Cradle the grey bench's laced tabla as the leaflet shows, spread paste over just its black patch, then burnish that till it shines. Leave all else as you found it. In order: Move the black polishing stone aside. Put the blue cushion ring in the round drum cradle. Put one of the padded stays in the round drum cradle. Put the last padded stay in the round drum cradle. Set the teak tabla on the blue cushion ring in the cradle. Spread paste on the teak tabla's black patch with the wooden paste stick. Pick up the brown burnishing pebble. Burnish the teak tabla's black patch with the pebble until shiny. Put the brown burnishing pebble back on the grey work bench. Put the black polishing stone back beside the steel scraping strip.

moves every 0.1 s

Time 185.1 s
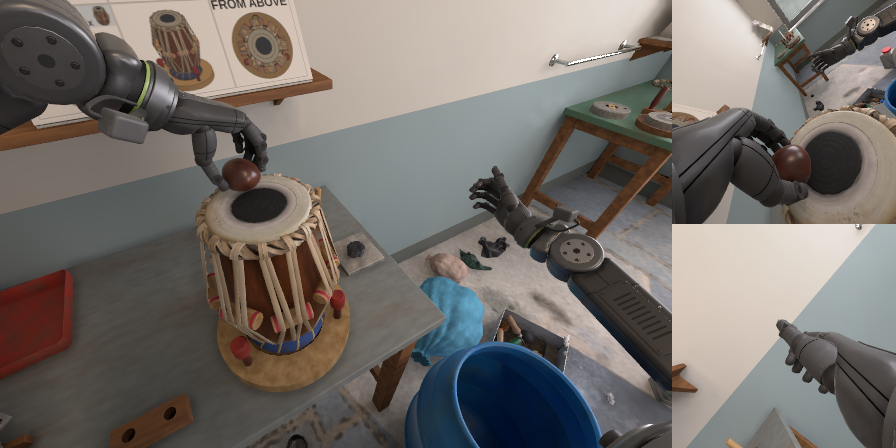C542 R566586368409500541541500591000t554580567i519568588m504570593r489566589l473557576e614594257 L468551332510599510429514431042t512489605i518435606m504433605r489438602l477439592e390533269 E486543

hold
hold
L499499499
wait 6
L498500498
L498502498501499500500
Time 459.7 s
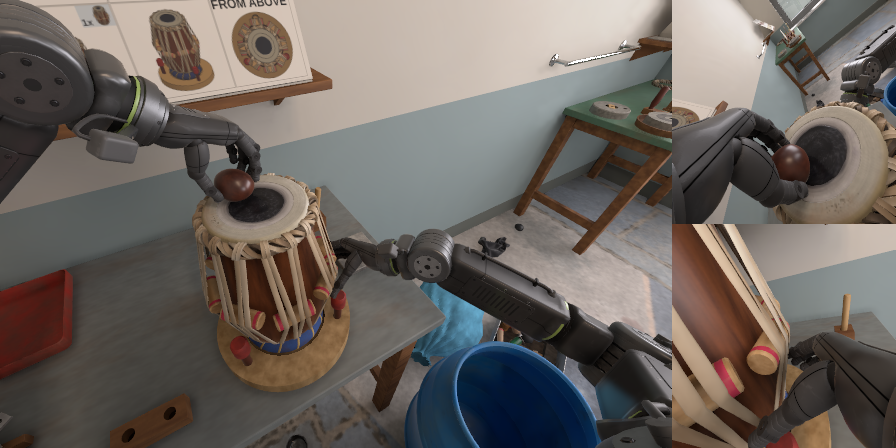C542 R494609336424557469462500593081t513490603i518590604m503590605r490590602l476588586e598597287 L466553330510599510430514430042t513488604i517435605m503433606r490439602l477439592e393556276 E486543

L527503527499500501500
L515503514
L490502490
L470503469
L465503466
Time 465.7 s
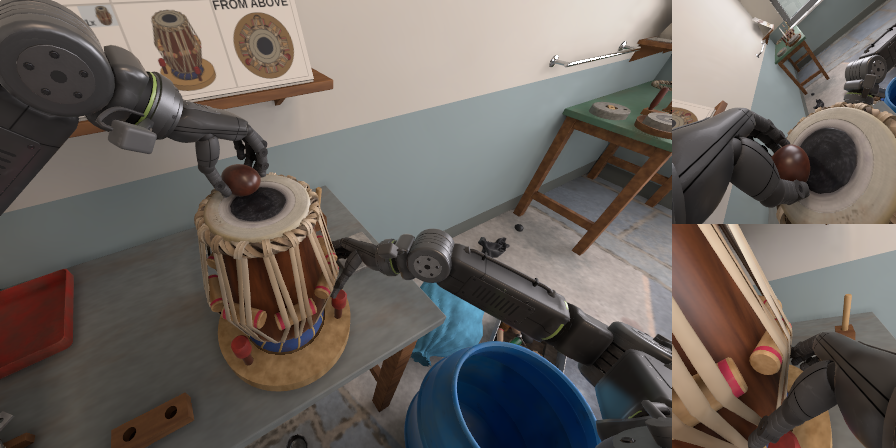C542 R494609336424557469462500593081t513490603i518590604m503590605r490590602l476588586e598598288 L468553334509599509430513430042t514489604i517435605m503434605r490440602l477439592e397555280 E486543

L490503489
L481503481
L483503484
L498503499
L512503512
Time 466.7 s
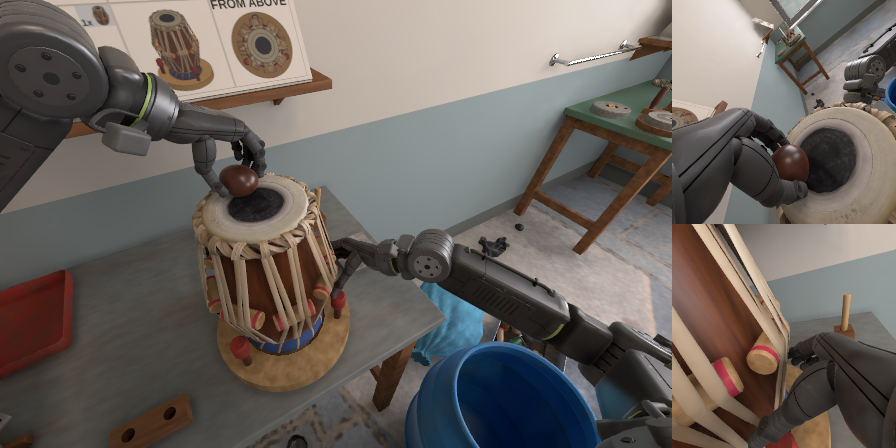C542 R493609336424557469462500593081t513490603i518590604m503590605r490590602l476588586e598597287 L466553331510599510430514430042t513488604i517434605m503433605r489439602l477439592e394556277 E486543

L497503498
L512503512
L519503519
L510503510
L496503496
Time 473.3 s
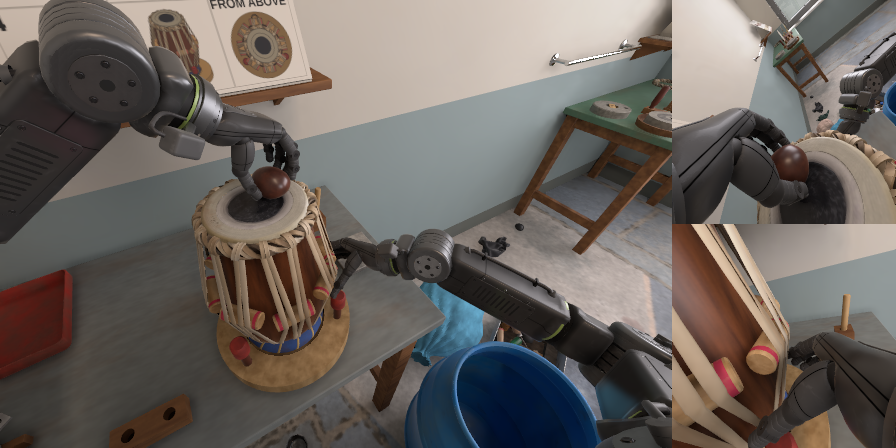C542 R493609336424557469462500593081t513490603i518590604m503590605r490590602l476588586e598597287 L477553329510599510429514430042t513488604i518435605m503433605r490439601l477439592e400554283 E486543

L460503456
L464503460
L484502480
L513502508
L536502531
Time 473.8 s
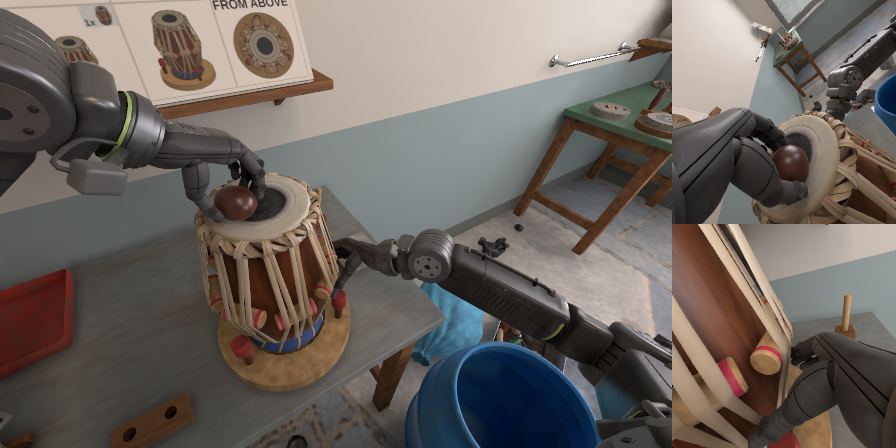C542 R494609336424557469462500593081t513490603i518590604m503590605r490590602l476588586e599597288 L470553322510599510430514430042t513489604i518435605m503433605r490439601l477439592e392555275 E486543

L550503543
L540503532
L516503508
L488502482
L467502462
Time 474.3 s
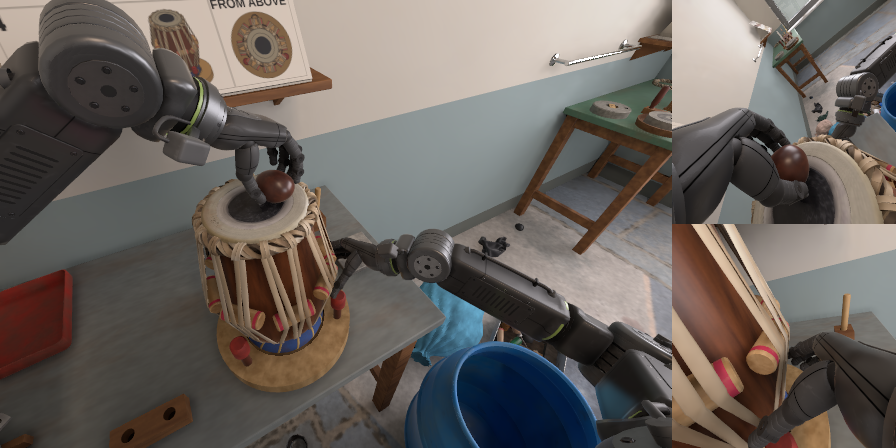C542 R493610336424557469462500593081t513490603i518590604m503590605r490590602l476588586e598597287 L478553327510599510430514430042t513488604i518435605m503433605r490439601l477439592e401553283 E486543

L462502457
L469502464
L491502486
L518502513
L539502533
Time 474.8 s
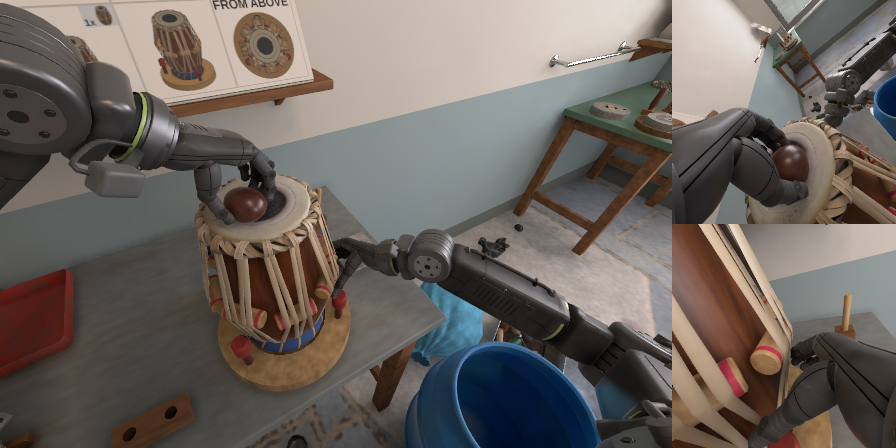C542 R494609336424557469462500593081t513490603i518590604m503590605r490590602l476588586e599597288 L474553321510599510430514430042t513489604i518435605m503433605r490439601l477439592e393554276 E486543

L548503541
L532503524
L500503493
L471502466
L455502450
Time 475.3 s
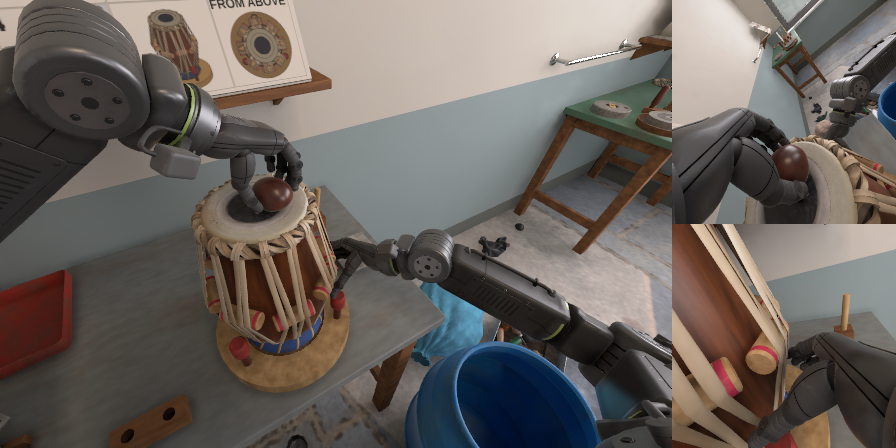C542 R493609336424557469462500593081t513490603i518590604m503590605r490590602l476588586e598597287 L478553322510599510430514430042t513488604i518435605m503433605r490439601l477439592e399553281 E486543

L466502462
L497502492
L518502513
L520502516
L511503508
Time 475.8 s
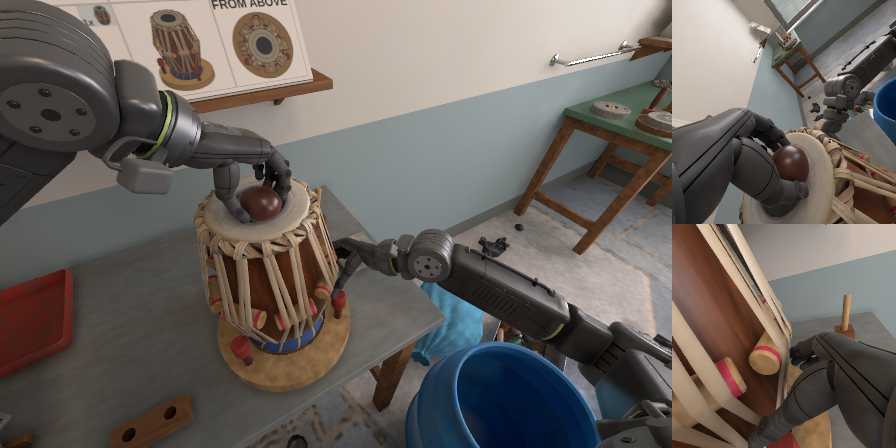C542 R493609336424557469462500593081t513490603i518590604m503590605r490590602l476588586e598597288 L477553320510599510430514430042t513489605i518435605m503433605r490439601l477439592e396553279 E486543

hold
hold
hold
L510502509
L526502524
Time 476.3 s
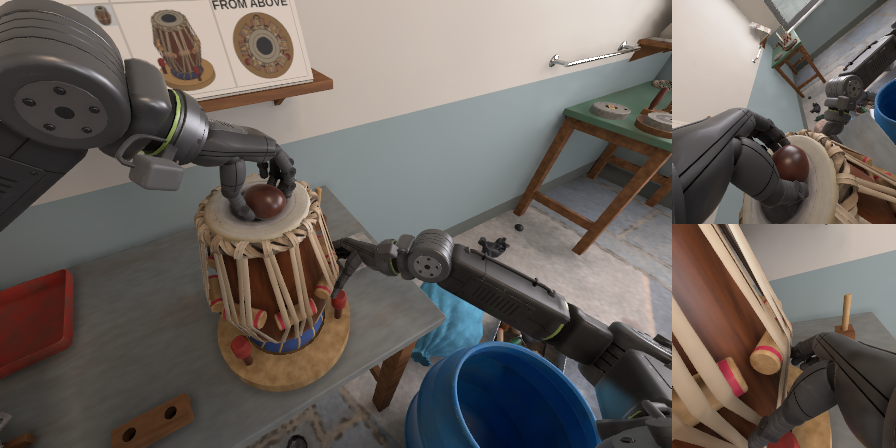C542 R494609336424557469462500593081t513490603i518590604m503590605r490590602l476588586e598598288 L479553322510599510430514430042t513489605i518435605m503434605r490439601l477439592e397553280 E486543

L524503521
L500503498
L475502473
L462502461
L475503475
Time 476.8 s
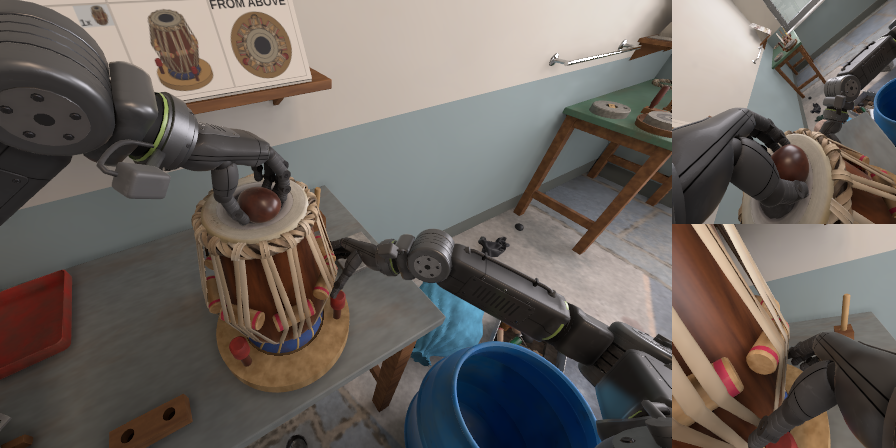C542 R493609336424557469462500593081t513490603i518590604m503590605r490590602l476588586e598597287 L475553318510599511430515430042t513489605i518435605m503433605r490439601l477439592e395553278 E486543

L505503504
L526502525
L531503529
L513503511
L486503485
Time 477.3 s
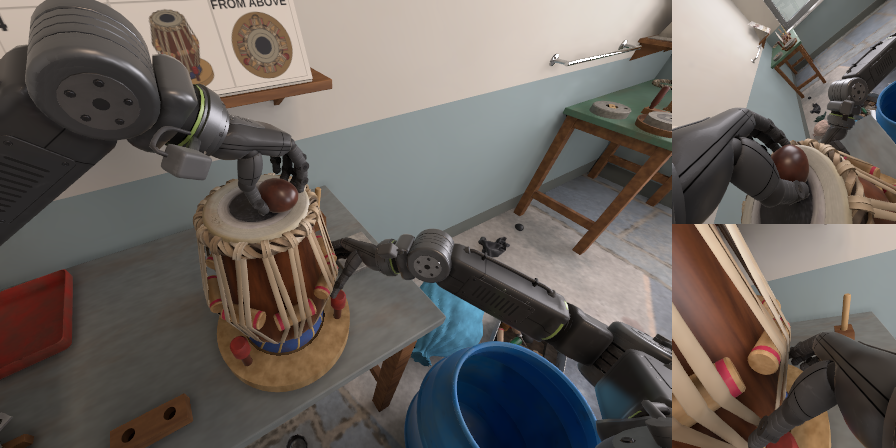C542 R493609336424557469462500593081t513490603i518590604m503590605r490590602l476588586e598597287 L481553324510599510429514430042t513489605i518435605m503433605r490439601l477439592e400552283 E486543

L474503473
hold
L499502498
L522502521
L526503524
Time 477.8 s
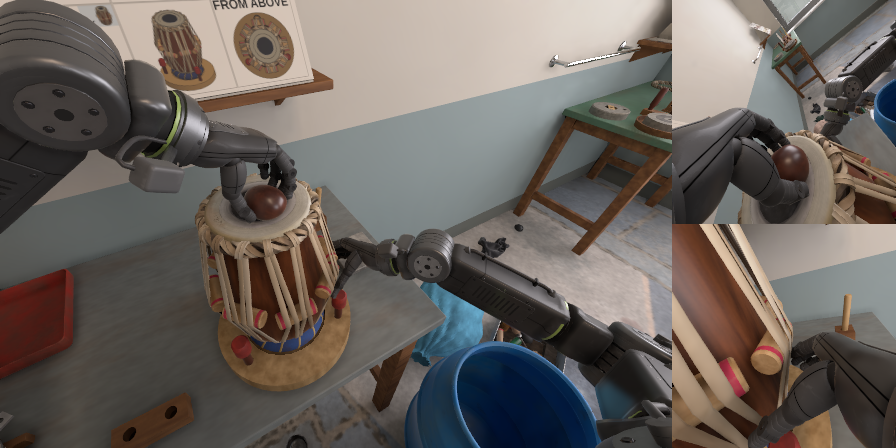C542 R494609336424557469462500593081t513490603i518590604m503590605r490590602l476588586e599597288 L480553322510599510430514430042t513489605i518435605m503433605r490439601l477439592e397553280 E486543

L512503510
L489503488
L469502470
L474503474
L496502495
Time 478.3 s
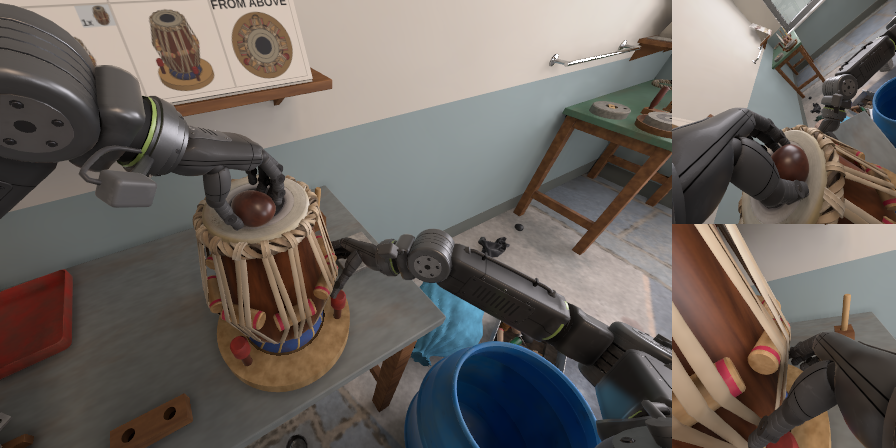C542 R494609336424557469462500593081t513490603i518590604m503590605r490590602l476588586e598597287 L475553317510599511430515430042t513488605i518435605m503433605r490439601l477439592e394553277 E486543

L519503518499500500500
L531503529
L521503519
L497503494
L479503478
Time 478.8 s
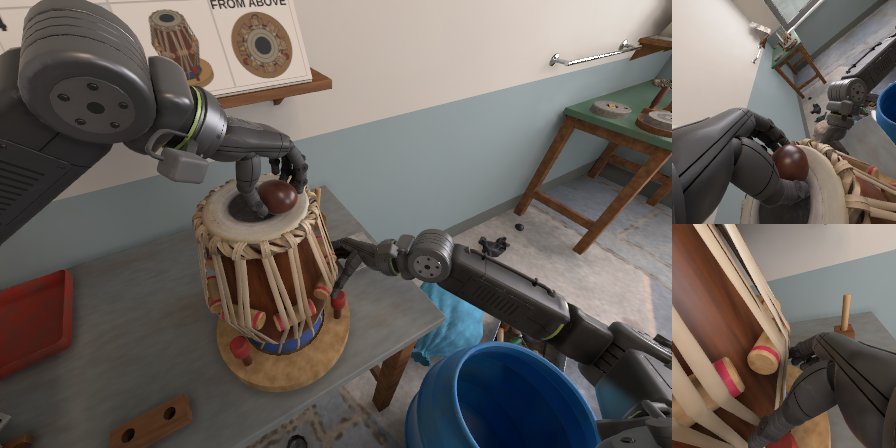C542 R493610336424557469462500593081t513490603i518590604m503590605r490590602l476588586e598597287 L480553322510599510430514430042t513488605i518435605m503433605r490439601l477439592e399552282 E486543

L475503475
L489502489
L510502510
L520503519
hold
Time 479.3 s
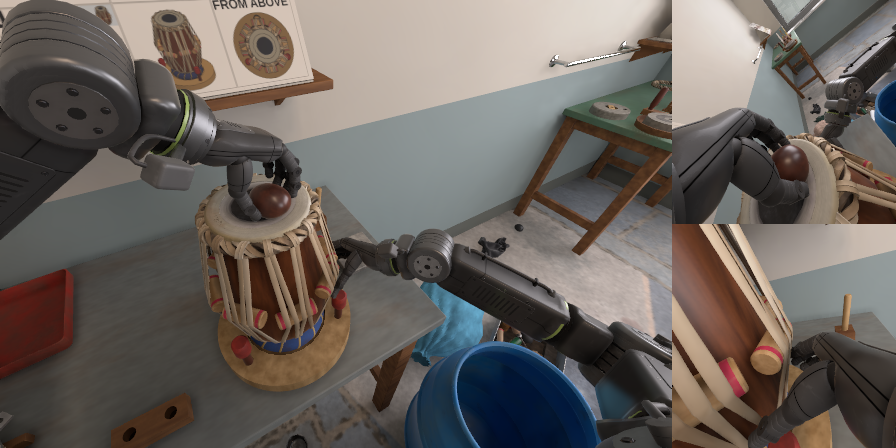C542 R494609336424557469462500593081t513490603i518590604m503590605r490590602l476588586e598597288 L480553322510599510430514430042t514489605i518435605m503433605r490439601l477439592e398553281 E486543

L501503499
L484503482t500466490i499518496m501512497r501503500
L481503480
L490502490
L507503506
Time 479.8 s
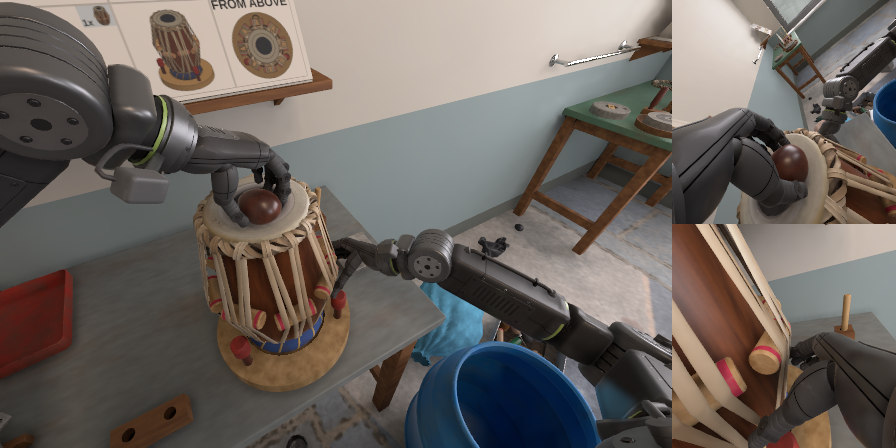C542 R494609336424557469462500593081t513490603i518590604m503590605r490590602l476588586e598597288 L477553318510599511430515430042t512488604i518435605m504433605r490438602l477439592e395554278 E486543

L521503520
hold
L503503502
L487503486
L478503478
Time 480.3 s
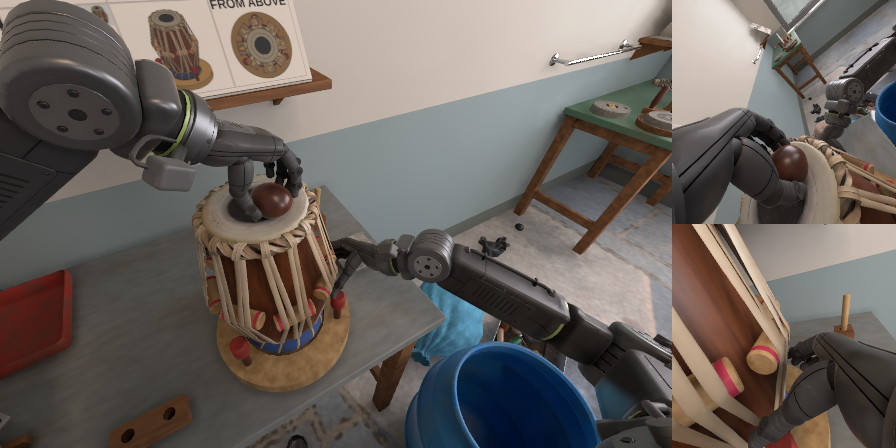C542 R493609336424557469462500593081t513490603i518590604m503590605r490590602l476588586e598597287 L480553321510599510430514430042t512488604i518435605m504433605r490438602l477439592e398553281 E486543

L485503484
L502503501t503467491r501505499
L515503513
L518503516
L508503507
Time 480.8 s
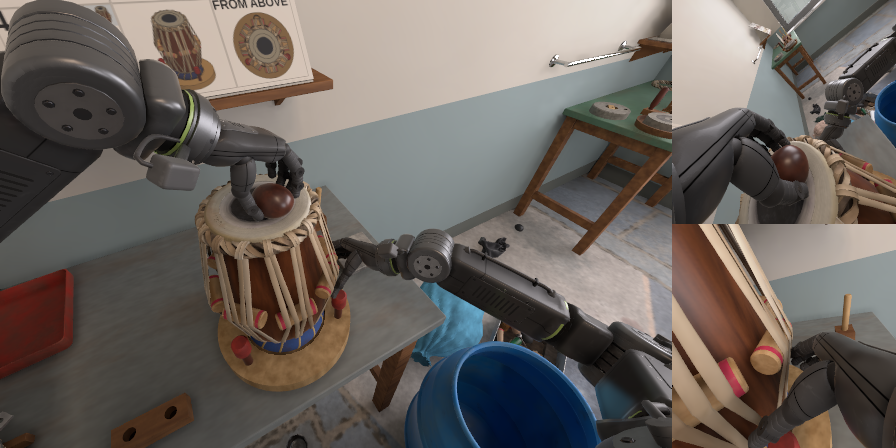C542 R494609336424557469462500593081t513490603i518590604m503590605r490590602l476588586e598597288 L481553322510599510430514430042t513489605i518436605m504434605r490439602l477439592e399553282 E486543

L492503492
L485503484
hold
L499503498
L512502512
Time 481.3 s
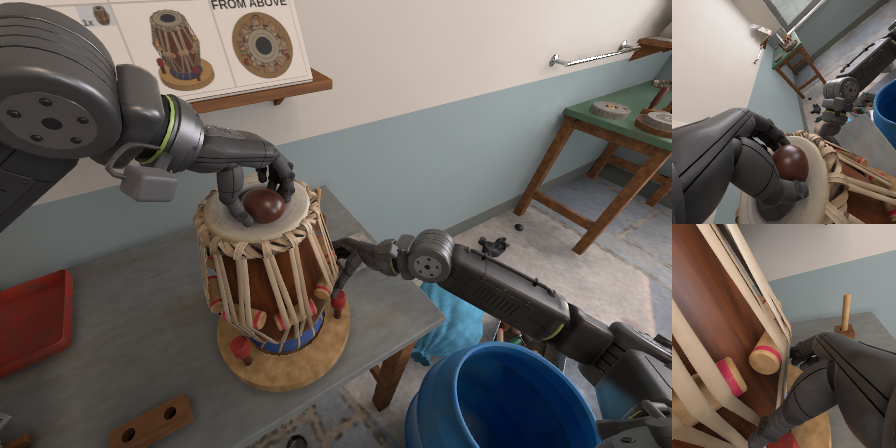C542 R494609336424557469462500593081t513490603i518590604m503590605r490590602l476588586e598597288 L478553319510599510430515430042t513489605i518436605m504434605r490439602l477439592e396553279 E486543

L515503514
L508503506
L499503498
L496503495
hold
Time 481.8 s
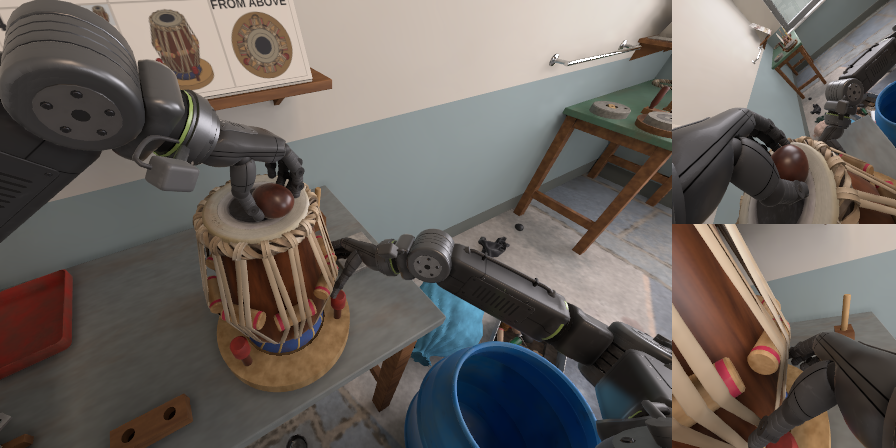C542 R493609336424557469462500593081t513490603i518590604m503590605r490590602l476588586e598597287 L480553321510599510430515430042t513489605i518435605m504433605r490438602l477439592e398553281 E486543

hold
hold
L496503496
L488502488
L481502481499499501500
L488502488
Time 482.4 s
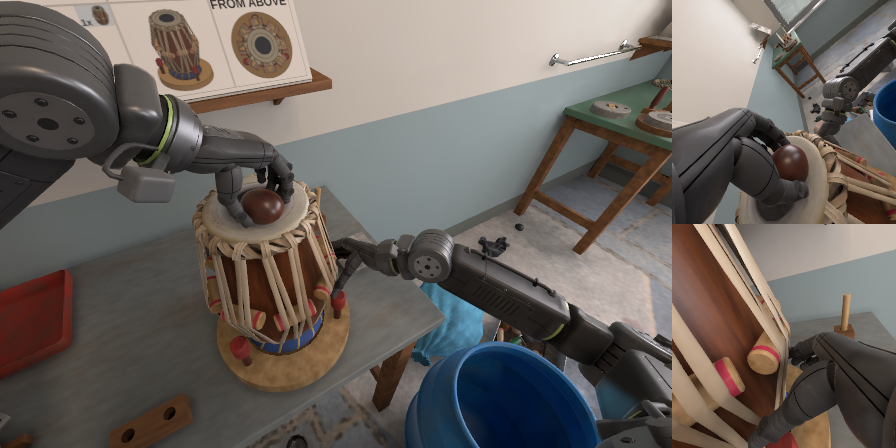C542 R493609336424557469462500593081t513490603i518590604m503590605r490590602l476588586e598597287 L477553317510599510430514430042t513488605i518435605m504433605r490438602l477439592e396553279 E486543

L501502501
L516503515
L521503521
L509503509
L492503492
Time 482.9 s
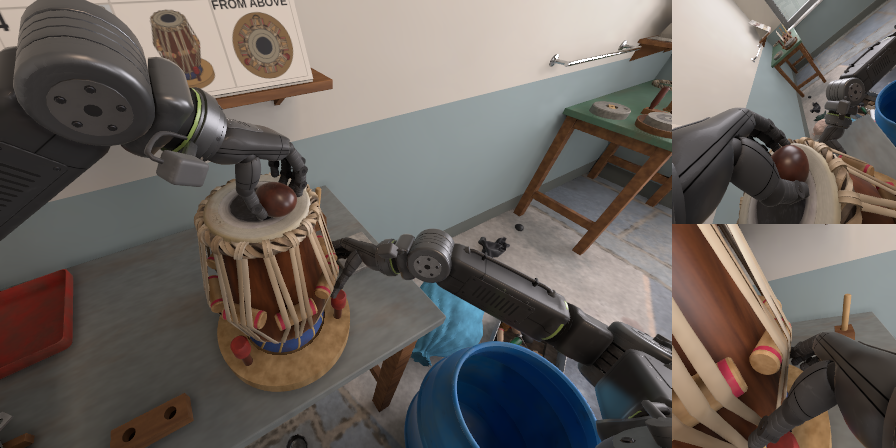C542 R493609336424557469462500593081t513490603i518590604m503590605r490590602l476588586e598597288 L481553322509599510430513430042t513489605i518435605m504433605r490439602l477439592e399552282 E486543

L481503481
L480502481
L494502494
L510502510
L516503515
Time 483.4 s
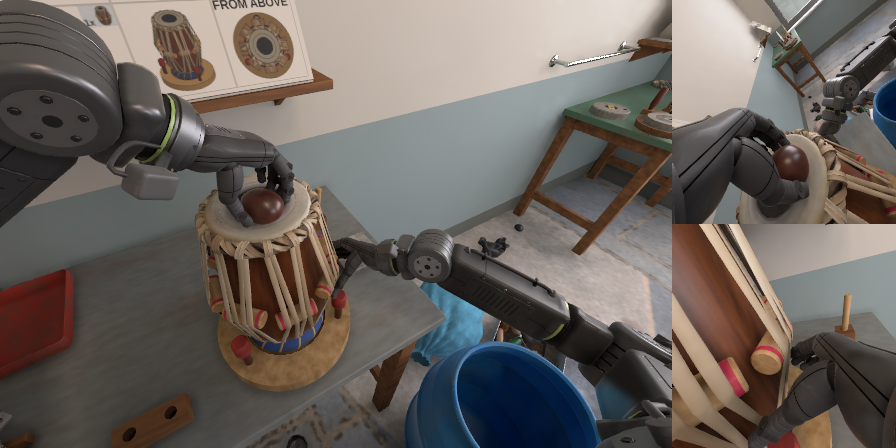C542 R494609336424557469462500593081t513490603i518590604m503590605r490590602l476588586e598597288 L478553319510599510430514430042t513489605i518436605m504434605r490439602l477439592e396552279 E486543

L512503511
L497503497
L485502486
L486503486
L494503493
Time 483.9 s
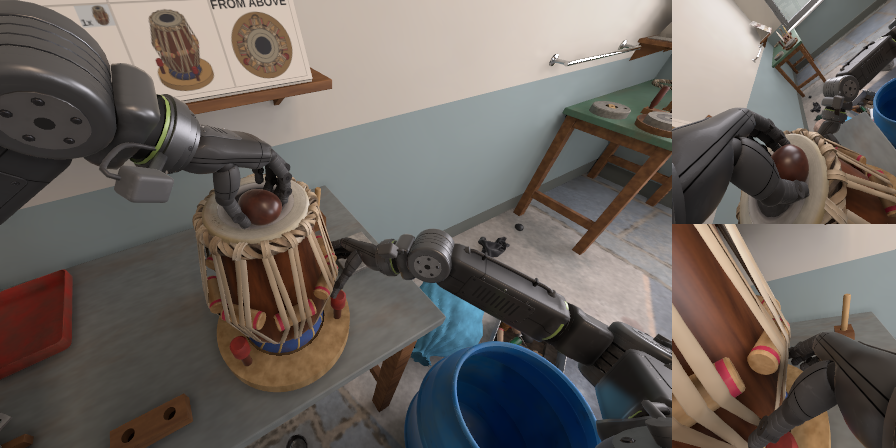C542 R494609336424557469462500593081t513490603i518590604m503590605r490590602l476588586e598597288 L477553318510599510430514430042t513489605i518435605m504433605r490439602l477439592e395552278 E486543

L509502508
L517502516
L511503511
L498503498
L484503484
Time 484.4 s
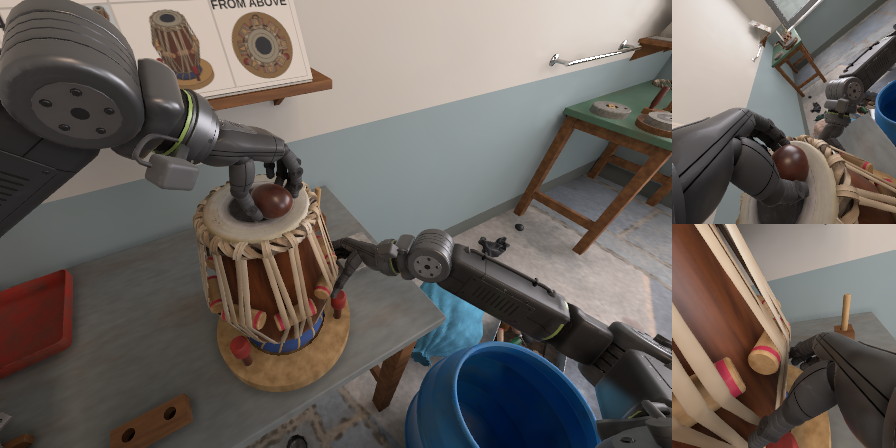C542 R493609336424557469462500593081t513490603i518590604m503590605r490590602l476588586e598597287 L479553320509599510430514430042t513489605i518435605m504433605r490439602l477439592e398552281 E486543

L478503478
L490502490
L507502506
L518503518
L518503518
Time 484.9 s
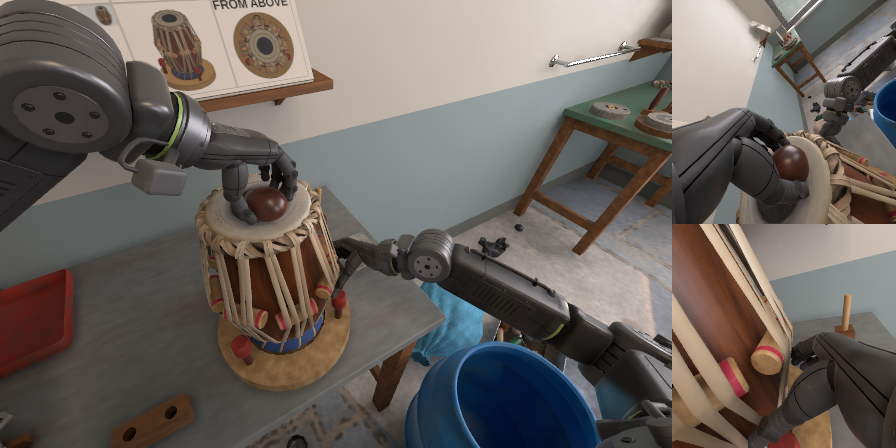C542 R494609336424557469462500593081t513490603i518590604m503590605r490590602l476588586e598597288 L479553321509599510430514430042t514489605i518436605m504434605r490439602l477439592e397552280 E486543

L504503504
L489503488
L484502483
L487502487
L501503502
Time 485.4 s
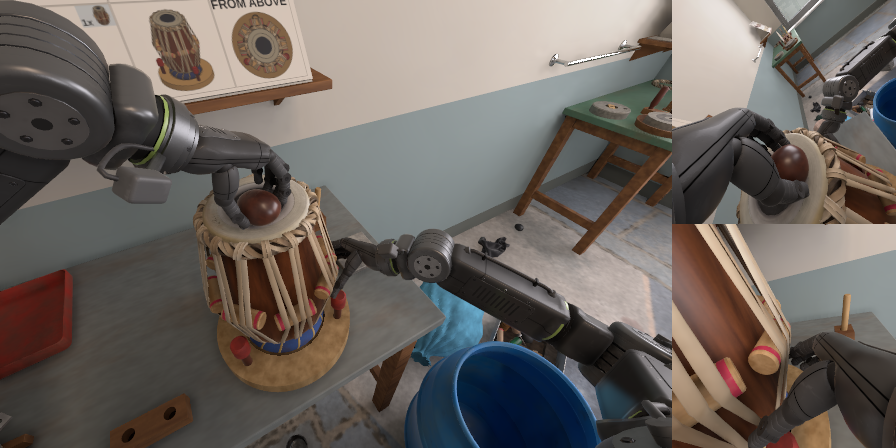C542 R494609336424557469462500593081t513490603i518590604m503590605r490590602l476588586e598597288 L477553318510599510430514430042t514489605i518435605m504433605r490439602l477439592e395552278 E486543

L513503513
L513502513
L505503505
L491503490
L481503481
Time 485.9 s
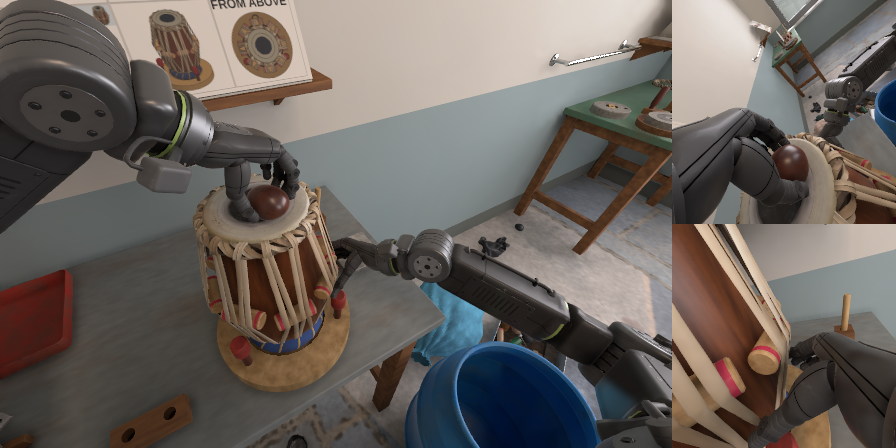C542 R493609336424557469462500593081t513490603i518590604m503590605r490590602l476588586e598597287 L478553319509599510430514430042t514489605i518435605m504433605r490439602l477439592e397552280 E486543

L487502487
L500502501
L516503516
L523503523
L511503510
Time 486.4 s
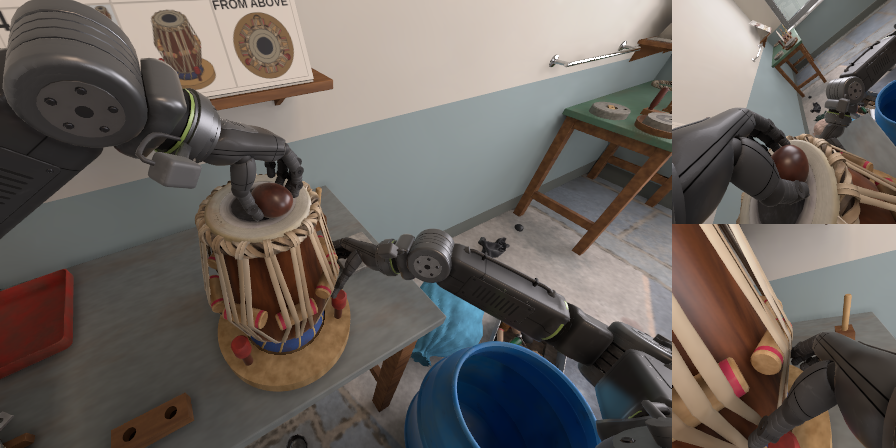C542 R494609336424557469462500593081t513490603i518590604m503590605r490590602l476588586e598598288 L481553323509599509430513430042t514489605i518436605m504434605r490439602l477439592e399552282 E486543

L492503491
L479503479
L478502478
L494502494
L512502511
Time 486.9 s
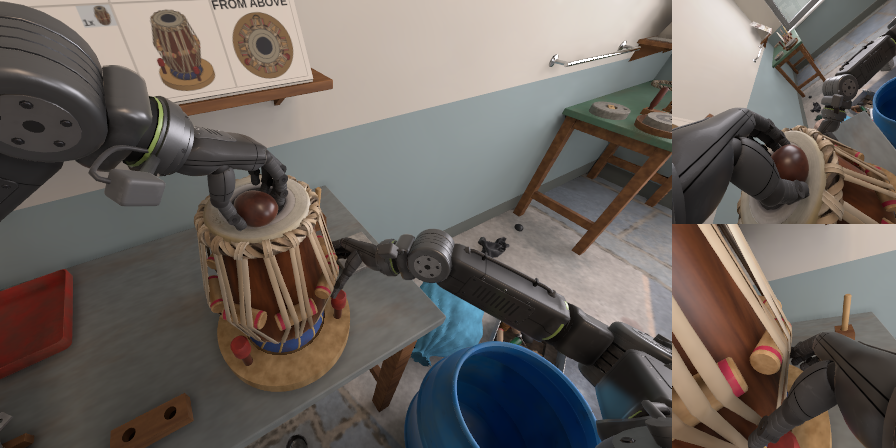C542 R494609336424557469462500593081t513490603i518590604m503590605r490590602l476588586e599597288 L477553318510599510430514430042t514489605i518436605m504434605r490439602l477439592e395553278 E486543

L519503518
L514503513
L496502496t500466490i499517497r500504499
L482502482
hold
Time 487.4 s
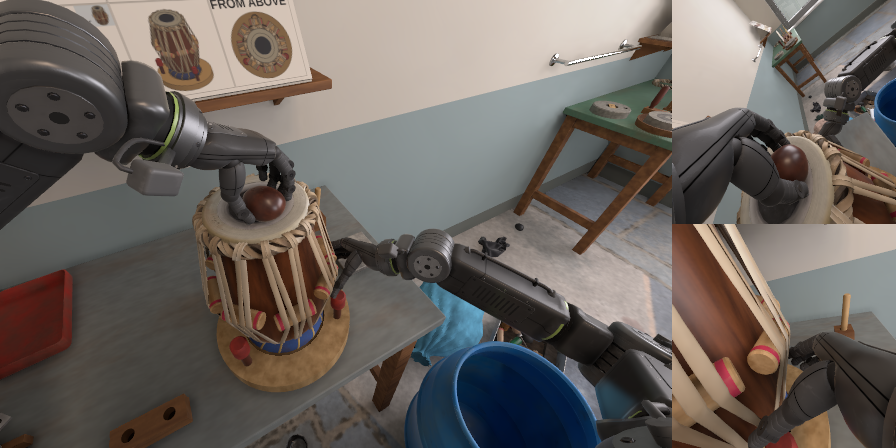C542 R493609336424557469462500593081t513490603i518590604m503590605r490590602l476588586e598597287 L477553318510599510430514430042t513488605i517435605m504433605r490438602l477439592e396552279 E486543

L493503493
L511503511
L522502522
L515503514
L498503497
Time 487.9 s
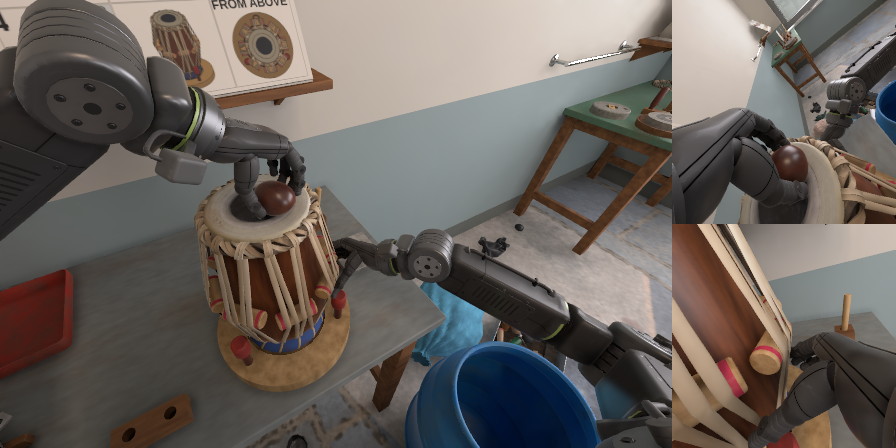C542 R493609336424557469462500593081t513490603i518590604m503590605r490590602l476588586e598597288 L481553322509599509430513430042t513489605i517435605m504433605r490439601l477439592e399552282 E486543

L478503478
L471503471
L486502487
L510502510
L525503525
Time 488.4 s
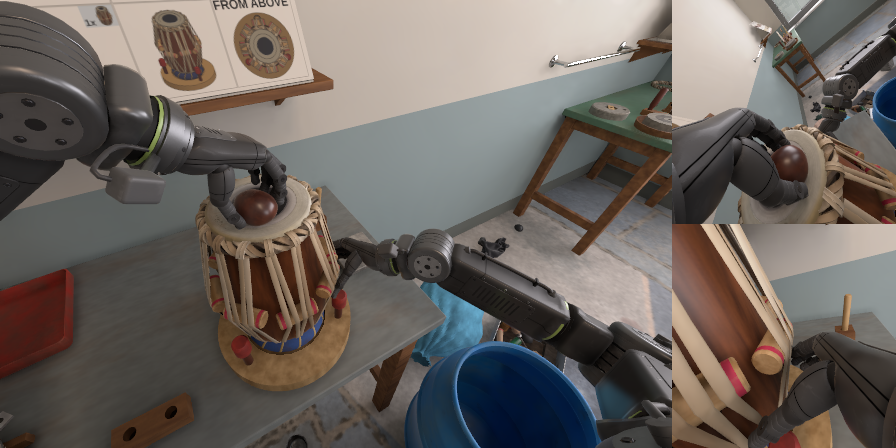C542 R494609336424557469462500593081t513490603i518590604m503590605r490590602l476588586e599597288 L477553319510599510430514430042t513489605i517435605m504433605r490438601l477439592e395553278 E486543

L526503524
L505503504
L484503484
L477502477
L483502483
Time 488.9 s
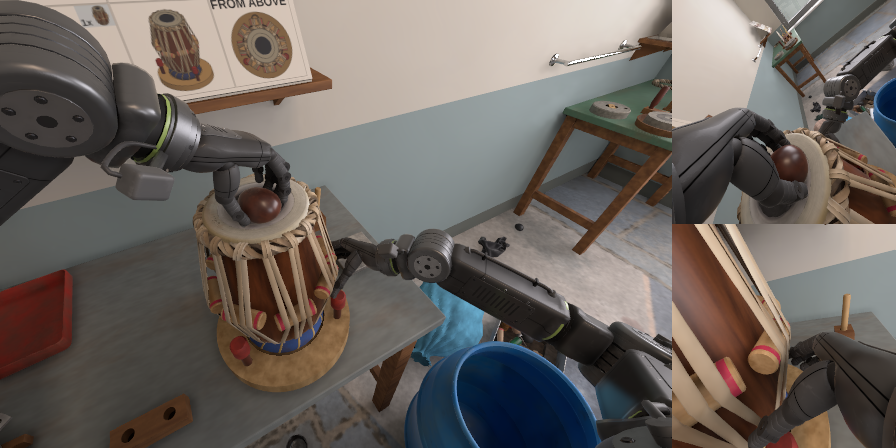C542 R494609336424557469462500593081t513490603i518590604m503590605r490590602l476588586e598597288 L476553318510599510430514430042t512488604i517435605m504433605r490438601l477439592e395553279 E486543

L503502503
L520503520
hold
L507503507t503466490m500512497
L486502485
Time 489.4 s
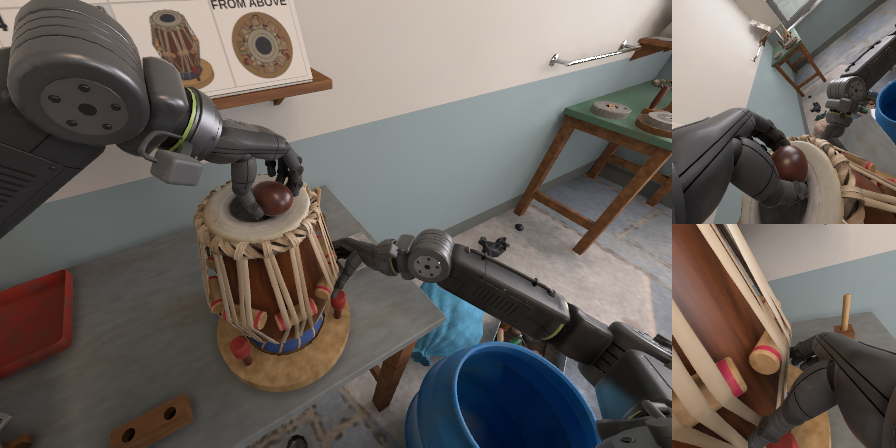C542 R493609336424557469462500593081t513490603i518590604m503590605r490590602l476588586e598597288 L480553322509599510430513430042t512488604i517435605m504433605r490438601l477439592e399552281 E486543

L473502473
L482502482
L499502500
L510502509
hold
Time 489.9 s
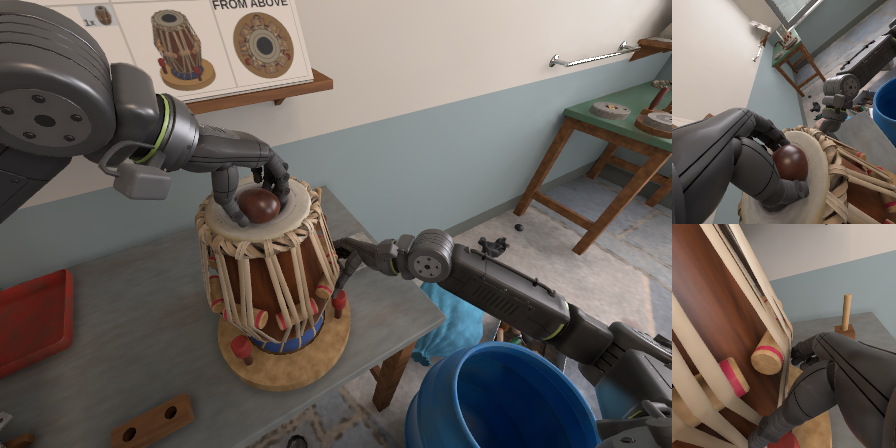C542 R494609336424557469462500593081t513490603i518590604m503590605r490590602l476588586e598597288 L477553319509599510430514430042t514488605i517435606m503433605r490439601l477439592e395553278 E486543

hold
hold
hold
L503503502
L515502514t500467490
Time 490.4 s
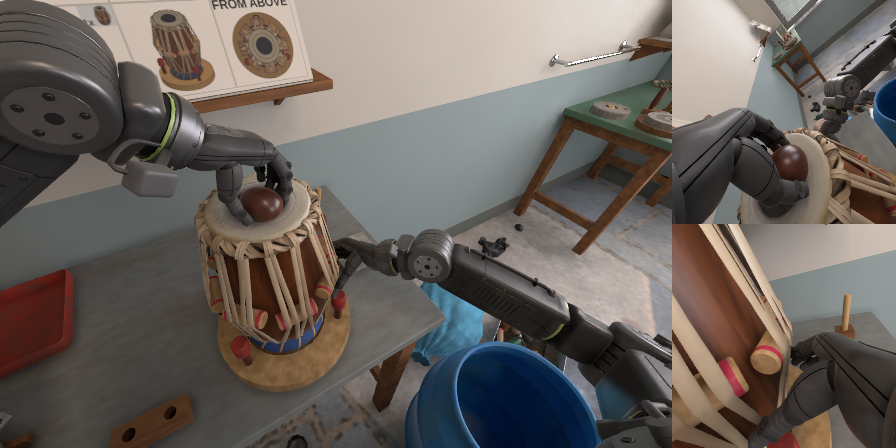C542 R494609336424557469462500593081t513490603i518590604m503590605r490590602l476588586e598597288 L477553319509599510430514430042t514489605i517435606m503433605r490439601l477439592e396552279 E486543

L525502524500501499500
L514503513
L492502491
L472502472
L468502468
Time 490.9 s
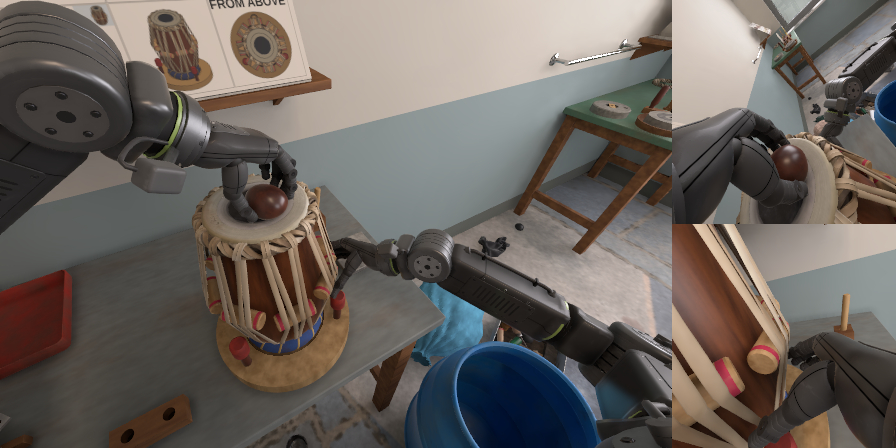C542 R493609336424557469462500593081t513490603i518590604m503590605r490590602l476588586e598597287 L477553319510599510430515430042t513488604i517435606m503433605r490438601l477439592e396553280 E486543

L489502489
L515502515
L528502527
L524503522
L500503499
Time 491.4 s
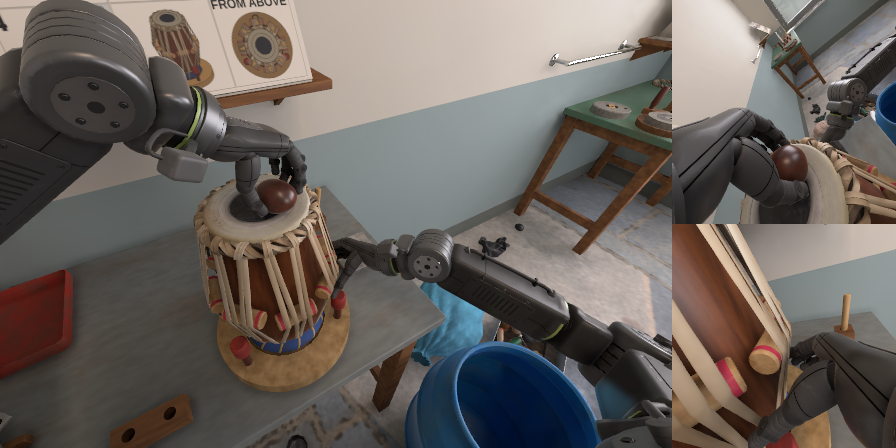C542 R493609336424557469462500593081t513490603i518590604m503590605r490590602l476588586e598597287 L482553324510599509430514430042t513488604i517435606m503433605r490438601l477439592e399553282 E486543

L478502478
L475502476
L486502486
L511502510
L527503526
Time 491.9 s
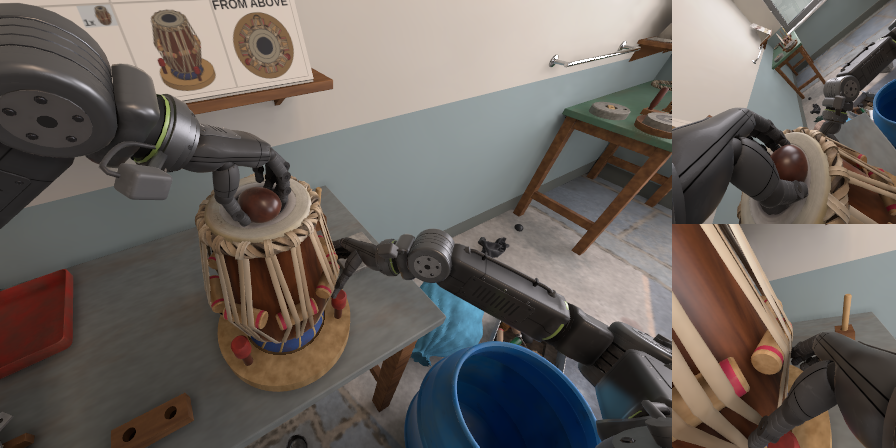C542 R494609336424557469462500593081t513490603i518590604m503590605r490590602l476588586e599597288 L478553320511599510430515430042t513488604i517435606m503433605r490438601l477439592e396554279 E486543

L521503520
L502502501
L477502477
L465503466
L481503482
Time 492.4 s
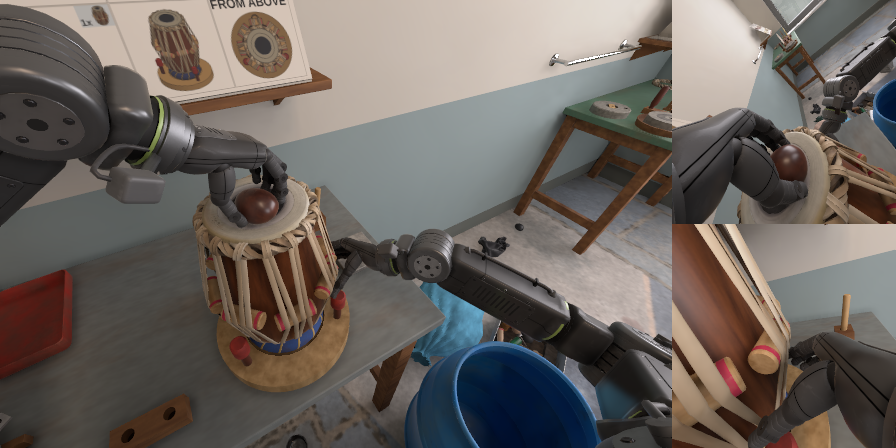C542 R493609336424557469462500593081t513490603i518590604m503590605r490590602l476588586e598597288 L475553317511599511430515430042t513488604i517435606m503433605r490438601l477439592e394554278 E486543

L508502508
L531502529
L535503533
L511503510
L483503482
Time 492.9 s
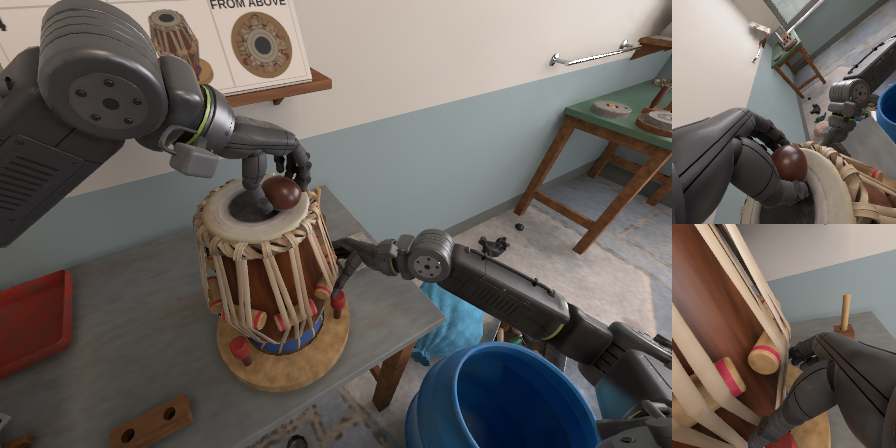C542 R493610336424557469462500593081t513490603i518590604m503590605r490590602l476588586e597597287 L482553324510599509430514430042t513488604i517435606m503433605r490438601l477439592e401553283 E486543

L468502469
L472502473
L497502498
L522502521
L527503526
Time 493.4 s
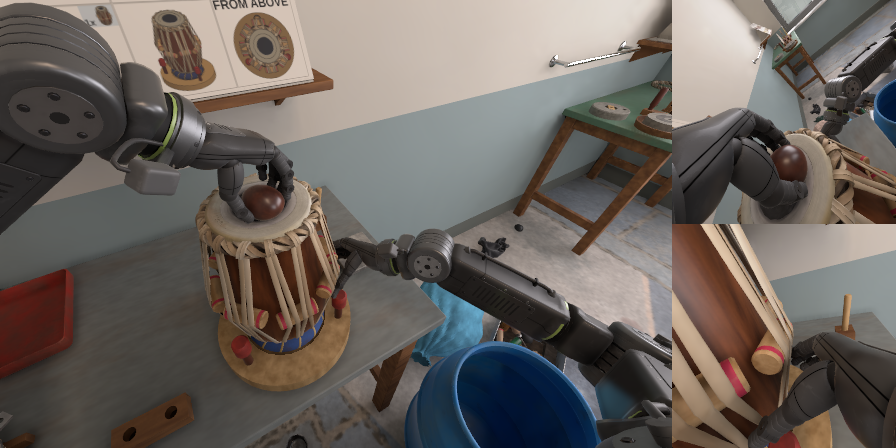C542 R494609336424557469462500593081t513490603i518590604m503590605r490590602l476588586e598598288 L479554322511599510430514430042t512488604i517435606m503433605r490438602l477439592e397554280 E486543

L517503515
L491503490
L472502472
Li500519496r501504499
L491502492
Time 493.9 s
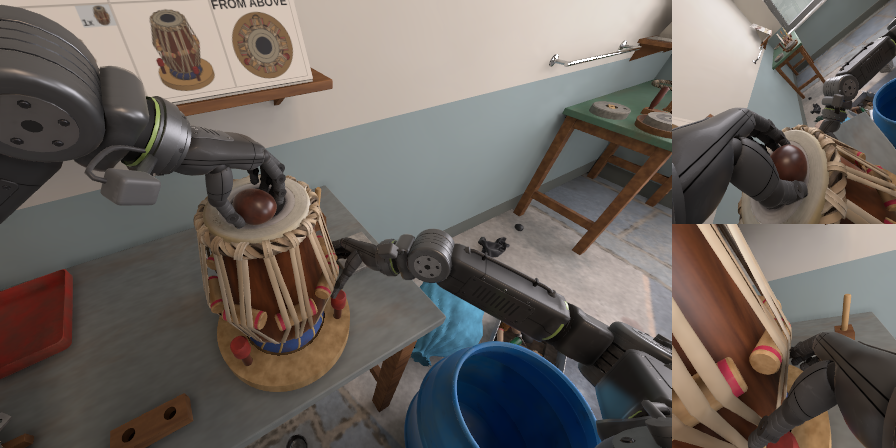C542 R494609336424557469462500593081t513490603i518590604m503590605r490590602l476588586e598597288 L475553318511599511430515430042t513488604i517435606m503433605r490438601l477439592e394554277 E486543

L517502517
L532503531
L522503521
L499502498
L474502473
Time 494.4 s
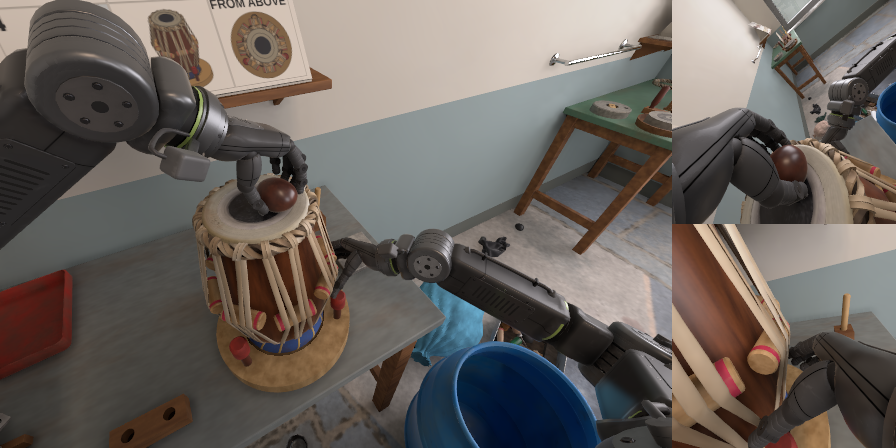C542 R493609336424557469462500593081t513490603i518590604m503590605r490590602l476588586e598597287 L480554323510599510430514430041t512488604i518435606m503433605r490437601l477439592e400553282 E486543

L463502463
L480502481
L507502508
L533503532
L540503538
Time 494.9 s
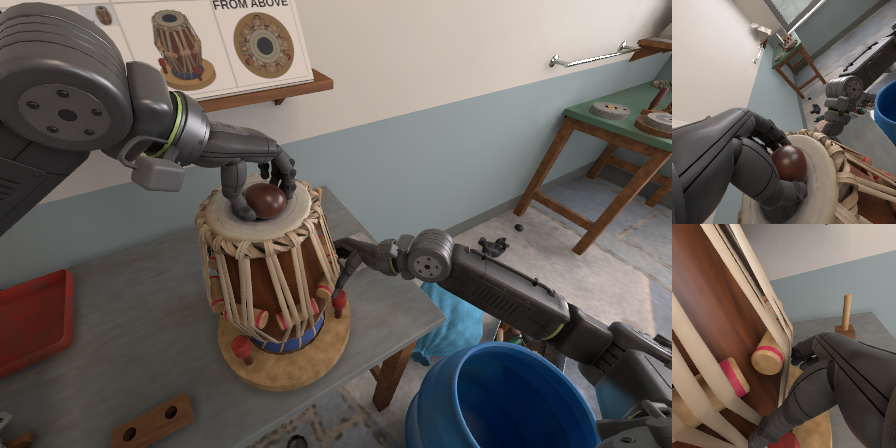C542 R494609336424557469462500593081t513490603i518590604m503590605r490590602l476588586e598598288 L480554323511599510430514430041t512488604i518436606m503433605r490438601l477439592e397554280 E486543

L517502514
L485502484
L463502464t503467491r501503500
L461502463
L488502488
